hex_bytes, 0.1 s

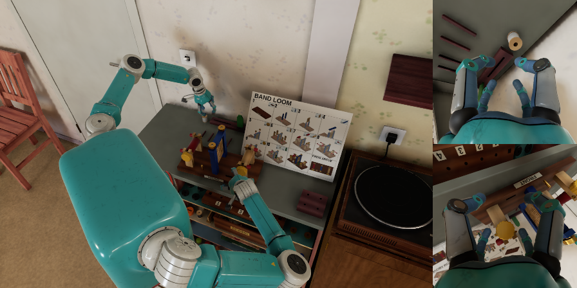R -5 1033 772, -16 70 70, -17 -72 68, 83, tips 0 -48 123, 49 0 123, 0 48 123, -48 0 123. L -124 1028 1233, 19 97 12, -80 9 59, 48, tips 0 31 123, 30 0 123, 0 -31 123, -31 0 123. Base. Camera 1125, -6 72 69, 100 8 0

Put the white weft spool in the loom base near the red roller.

80080080080080080055E8008008008008008008008008008008008007E689785B8127E76799D6800800800800800800800800800800800800800800800
